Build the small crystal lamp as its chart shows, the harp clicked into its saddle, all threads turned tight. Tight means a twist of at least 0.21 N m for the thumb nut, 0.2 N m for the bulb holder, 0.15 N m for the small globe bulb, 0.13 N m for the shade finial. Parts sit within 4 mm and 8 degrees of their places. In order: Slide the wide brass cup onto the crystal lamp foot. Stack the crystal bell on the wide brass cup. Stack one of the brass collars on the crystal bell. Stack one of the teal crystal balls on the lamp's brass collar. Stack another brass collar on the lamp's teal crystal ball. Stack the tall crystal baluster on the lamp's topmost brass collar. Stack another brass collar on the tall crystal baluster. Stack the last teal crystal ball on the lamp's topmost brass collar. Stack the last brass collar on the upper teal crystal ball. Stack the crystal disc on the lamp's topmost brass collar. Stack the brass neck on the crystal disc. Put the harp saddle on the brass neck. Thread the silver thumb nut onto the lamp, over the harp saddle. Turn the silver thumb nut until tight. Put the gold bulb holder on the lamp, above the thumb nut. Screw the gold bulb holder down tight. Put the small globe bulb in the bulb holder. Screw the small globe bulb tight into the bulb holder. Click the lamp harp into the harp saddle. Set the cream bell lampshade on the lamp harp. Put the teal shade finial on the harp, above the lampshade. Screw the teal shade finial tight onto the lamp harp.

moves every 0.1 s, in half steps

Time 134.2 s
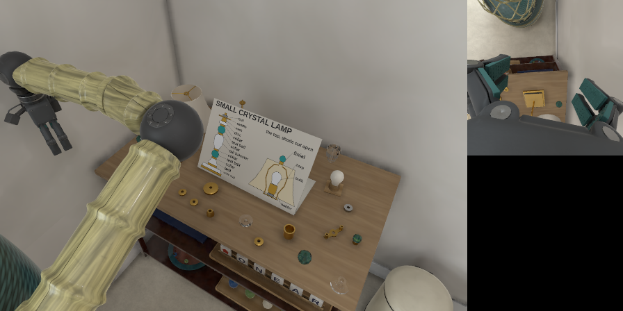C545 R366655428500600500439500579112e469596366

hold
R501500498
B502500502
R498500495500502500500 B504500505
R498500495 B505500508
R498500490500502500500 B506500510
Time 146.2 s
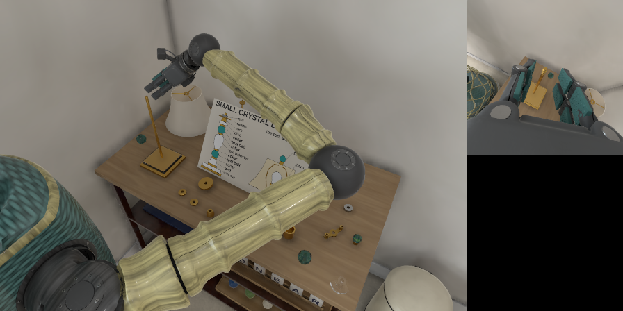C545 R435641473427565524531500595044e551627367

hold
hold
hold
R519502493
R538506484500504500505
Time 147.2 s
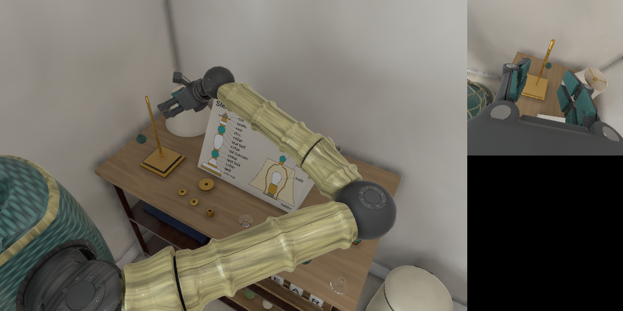C545 R447652463431560541551500586060e560631346

R532586464506532507505
R534592469506528507500
R534594474506524507506
R535596476504522506500e515542443
R534596478505522504500
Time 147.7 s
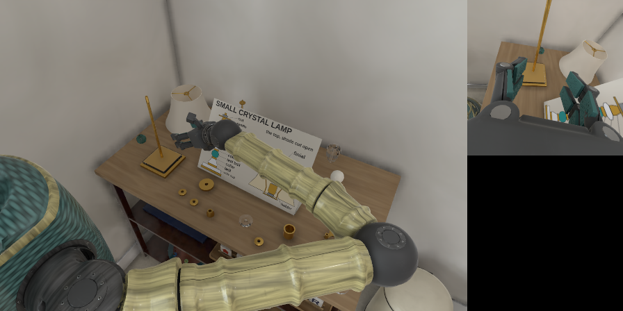C545 R457680454441552562572500569071e566639327

R532596477505524504500e508562449
R530592476505524504500e504578447
R531586479505524504500e501574450
R526580481507524503500e496568456
R523578484507526503500e492576459
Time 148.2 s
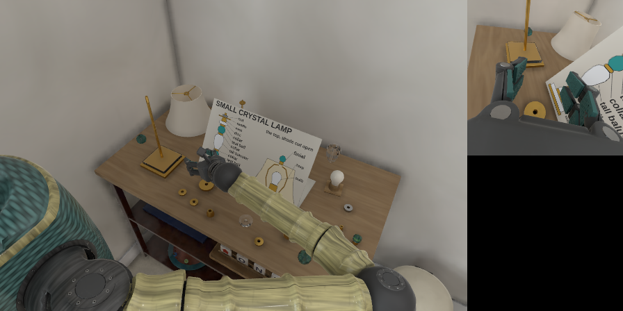C545 R465704448455546576586500551071e566657313

R523572484505526502500e490576460
R518558484505520502500e489562466
R511540490505516502500e489550475
R506522496e493530486
hold
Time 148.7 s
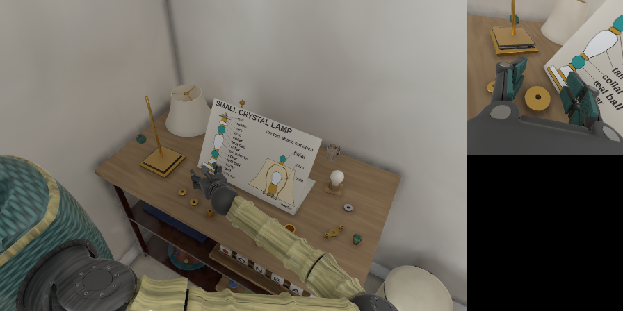C545 R468715445465542584592501538071e564672306

hold
hold
R500522500
R498542499
R498546499
R498536499
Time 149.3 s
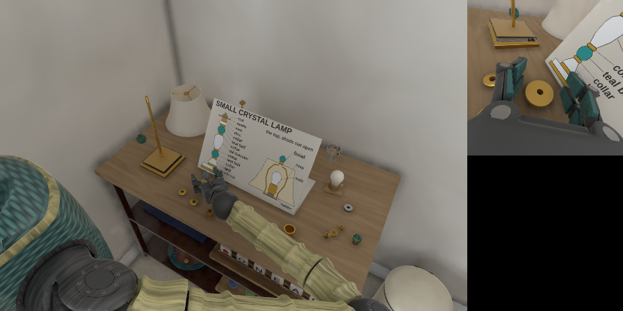C545 R468722445465542584592500538071e563677305

R500524500
R500512500
hold
hold
R498498499500500500473
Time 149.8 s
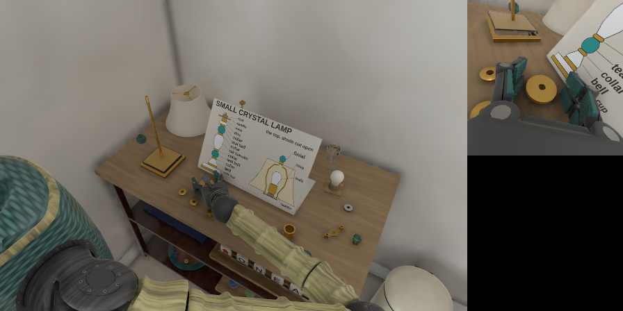C545 R468725445465542584592500538071e562679305

hold
hold
R500500500
hold
hold
R500478500
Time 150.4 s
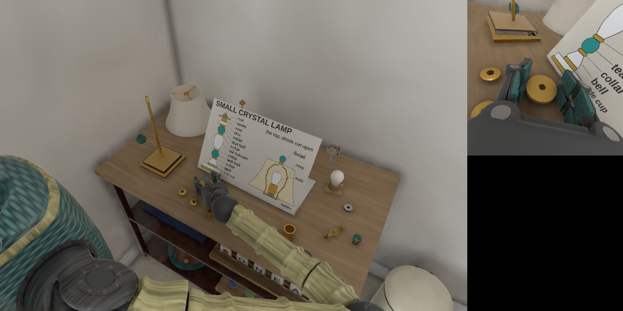C545 R468725445465542584592500538054e562679305

R500456500498500499500
R500446496493496497500e514448508
R499448493489492495500e517432512
R499454493486490492500e516418523
R501466494484488491500e513410530
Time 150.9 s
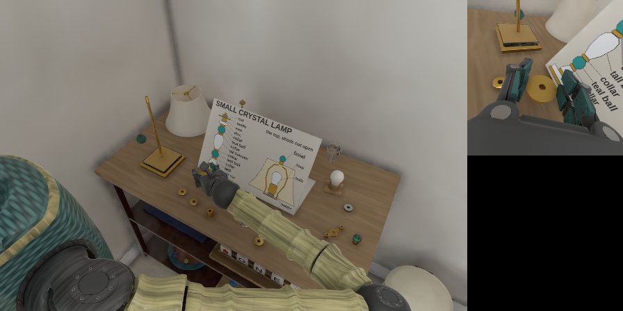C545 R468712444463550578590499543054e565664307

R500474491482488492500
R498478490481488489500
R496482489478484486500
R494488489476482485500
R491496487472482483500
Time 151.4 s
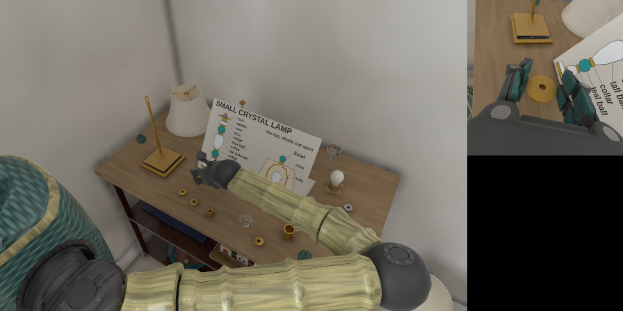C545 R468708440460568561583499555054e567640316

R486504487471480481500
R486506487472478479500e485442563
R486508487474480480500e484452561
R488508488475480478500e483452562
R490508489476478476500
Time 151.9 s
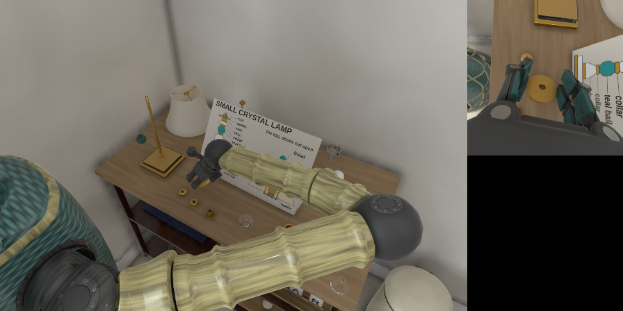C545 R464710436465587535571500570054e564624332

R490508489477478474500
R493508490478480475500
R496508494479480473500
R498508495479480473500
R500510496480480471500
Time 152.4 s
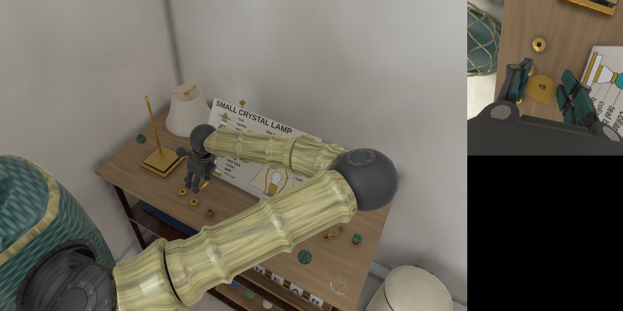C545 R464712434483598512556500583054e556612349

R502510496483480470500
R504510500485480471500
R506510501485480471500
R508510501485480469500e455476565
R508510501486480467500
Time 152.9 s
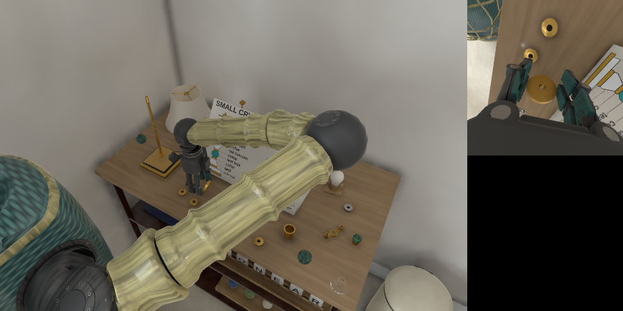C545 R465715434509600496539500592054e546604367

R508512501488480468500
R508510501490478469500
R506510501491480467500
R507510499493480466500
R508510501493480466500
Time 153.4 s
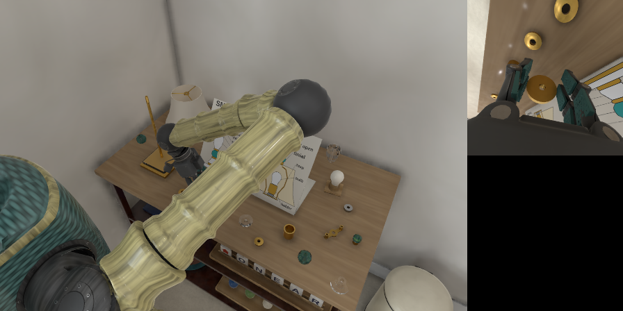C545 R468718433539592492521500598054e531597384

R508508501495480467500
R508508501495480467500
R505510502497478468500
R505510502499480469500
R506508501500482471500
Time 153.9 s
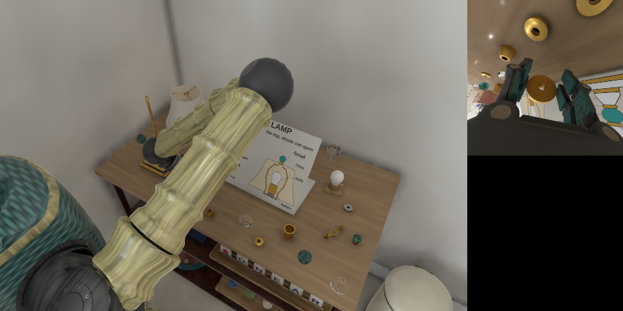C545 R471720434565576499502500600054e514593398

R504504502499486478500e457502533
R502504501500492485500
R500502500501496492500
hold
hold
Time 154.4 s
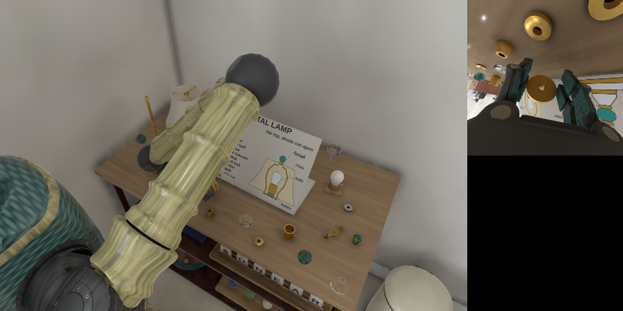C545 R471721434572570503496500600054e507593403

R500500500
hold
hold
hold
R501500498
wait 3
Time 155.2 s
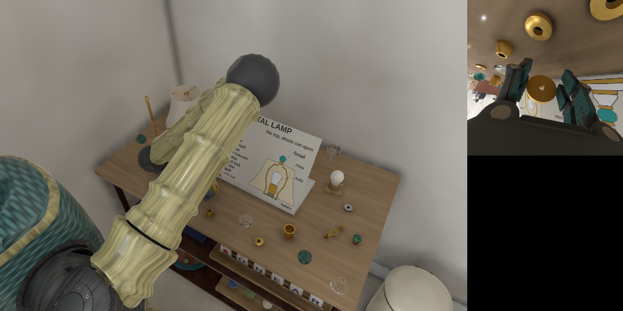C545 R471721434572570503496500600054e507593403

R500512500
R500524500
R500526500
R498518499
R498508499
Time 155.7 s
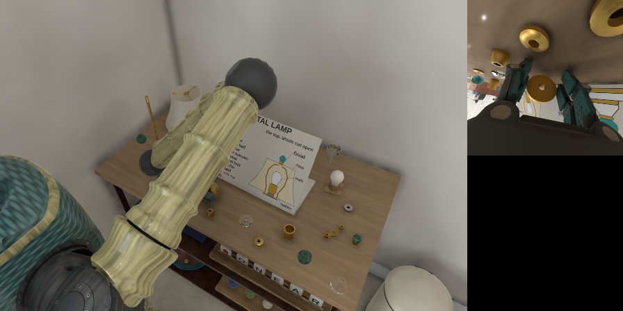C545 R471726434572569503496500600054e506597405

hold
hold
R500502500
R500498500500500500517
hold
hold
